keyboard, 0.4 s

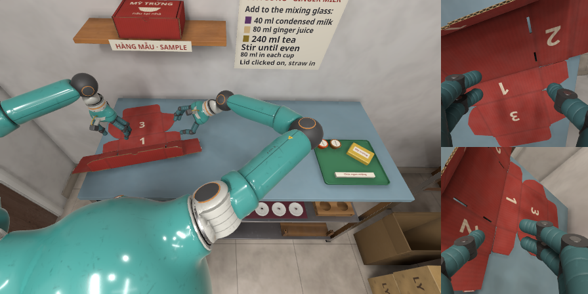R -154 663 619, -79 60 12, -33 -58 75, 40, tips 0 -43 145, 12 14 146, -12 14 146. L -398 666 554, 3 100 2, -99 3 12, 75, tips 0 47 146, 12 -45 147, -12 -45 147. Base. Camera 833, 2 80 60, 100 -2 0

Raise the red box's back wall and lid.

R> d20 f36 w80 k8 e9 j7 x20 thumb 0 17 0 middle 0 -1 0 L> d27 f52 s44 i1 q18 l2
